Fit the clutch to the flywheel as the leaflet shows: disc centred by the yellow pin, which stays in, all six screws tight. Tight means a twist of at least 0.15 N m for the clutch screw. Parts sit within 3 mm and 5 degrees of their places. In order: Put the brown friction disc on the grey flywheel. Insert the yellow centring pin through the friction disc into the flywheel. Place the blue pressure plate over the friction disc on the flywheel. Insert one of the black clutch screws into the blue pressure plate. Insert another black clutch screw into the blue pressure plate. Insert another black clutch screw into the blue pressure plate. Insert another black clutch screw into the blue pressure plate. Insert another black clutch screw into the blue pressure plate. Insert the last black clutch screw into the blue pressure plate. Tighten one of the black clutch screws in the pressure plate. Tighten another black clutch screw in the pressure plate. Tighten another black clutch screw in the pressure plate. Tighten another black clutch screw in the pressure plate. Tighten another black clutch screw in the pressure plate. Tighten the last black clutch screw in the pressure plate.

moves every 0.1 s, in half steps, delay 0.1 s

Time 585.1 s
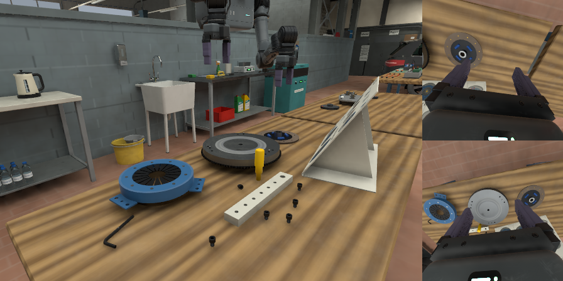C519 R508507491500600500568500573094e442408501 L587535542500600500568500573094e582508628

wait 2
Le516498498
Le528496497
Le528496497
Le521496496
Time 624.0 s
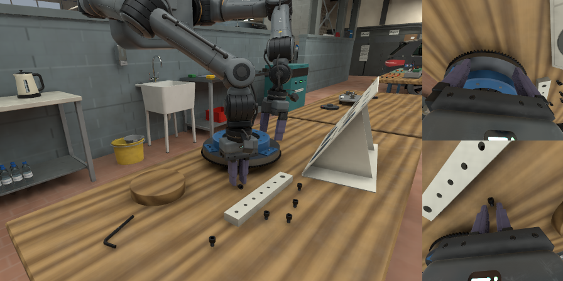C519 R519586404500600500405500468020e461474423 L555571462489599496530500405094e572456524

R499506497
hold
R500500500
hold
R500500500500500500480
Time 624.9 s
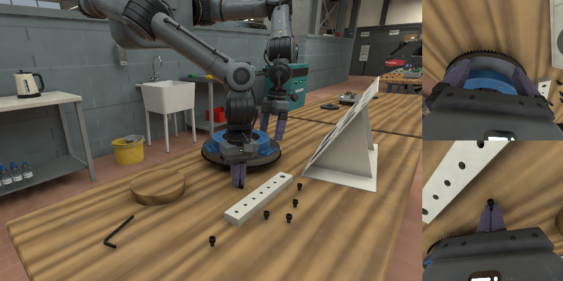C519 R519588404500600500405500468005e462475424 L555571462489599496530500405094e572456524

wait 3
R500488500 L500500500500500500460
R500474500 L500498500500500500460
R500458500498496499500 L500492500500500500460
R498448504496490498500 L500482500
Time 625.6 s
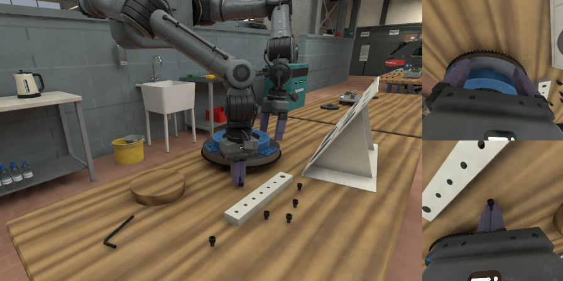C519 R519585404500600500405500468005e461473423 L555571463488599496530500405094e572456524

R496442509493476497500 L498464499500500500460
R493444517489462495500 L492448494498498504460
R493452521486450492500 L478436486498492510467
R491462527486440487500 L459430478496486516500
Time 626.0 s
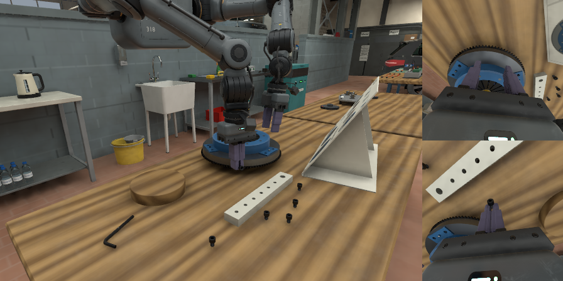C519 R518573406503600494412500452005e456461416 L554563462488599495531499405044e573451526

R490466528487436486500e449468467 L439434465491480522500e509480519
R491466531487434484500e439484465 L421440456487474531500
R493466532488434482500e434490465 L410444446483472534500
R493466532492434479500e435480470 L409448444481470535500
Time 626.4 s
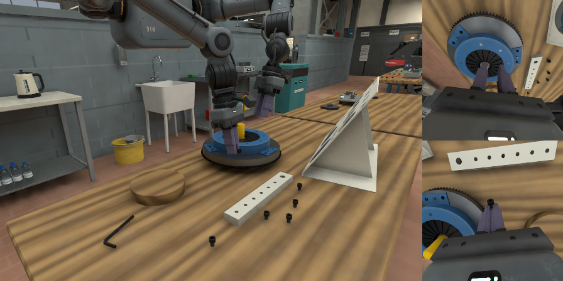C519 R517566412516598488439500421005e445453409 L544550456476596488542499409025e575448530

R492468534494434478500e439478474 L413454448480472531500
R493470536496434479500e430500475 L428462454482476527500
R493470536499434478500 L449474467485482520500
R491470537503434477500 L471486481491488511500
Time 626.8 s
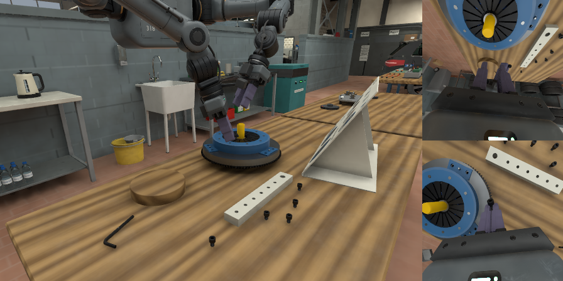C519 R515557420537593497492500400005e430451403 L523538443457583466562500422025e577454534

R492466540506434476500 L487490490
R490470539509436480500 L497498497497500501500
R487474536510442482500 L500500500
R489476530508450486500e474510495
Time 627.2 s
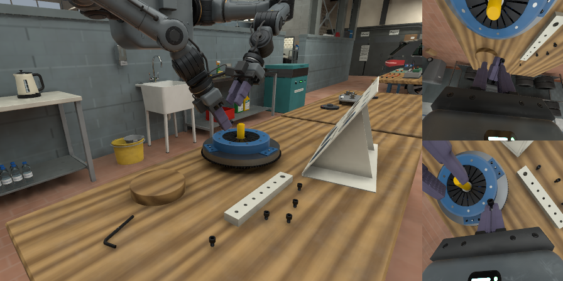C519 R513552428548586518535500406005e418449400 L519536441455580460566500425025e577456535

R493484521507464490500 L500500500
R495490513507478494500
R497496507503488497500
hold
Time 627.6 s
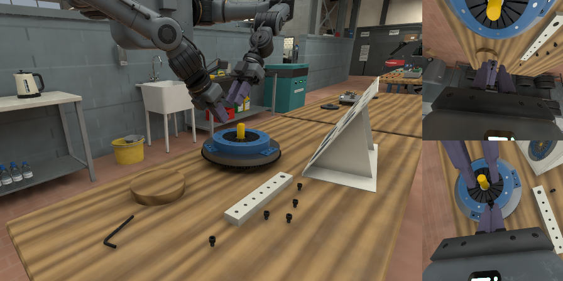C519 R511547434546579539565500424005e415451400 L519536441455579460566500425025e577456535

hold
L496504498
L493510495
L491518492
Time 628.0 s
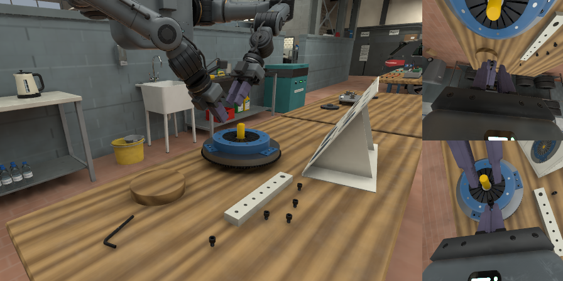C519 R511547434546579540566500425005e415451400 L518536441455579460566500425025e577457535

L488522488
L488522488
L488518488
L491516492
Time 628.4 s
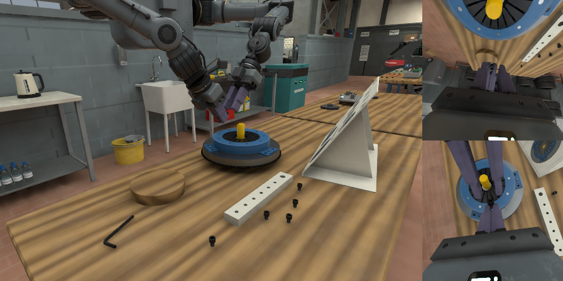C519 R511547434546579540566500425005e415451400 L516540438454579460566500425025e575459531

L493512495
L495508496
L497506497
hold
